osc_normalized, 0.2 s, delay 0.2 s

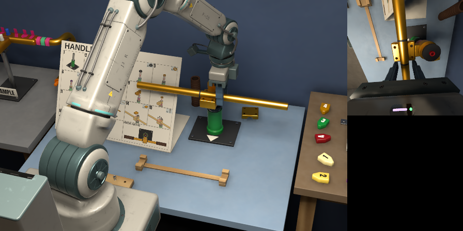R 595 -173 972, 0 0 -100, 100 -1 0, 38. Base. Camera -552 -460 1860, 73 28 -63, 31 -95 -6

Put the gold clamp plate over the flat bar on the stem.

[0.001, 0.000, 0.085, 0.000, 0.000, 0.000, 0.32, 0.000, 0.000, 0.000]
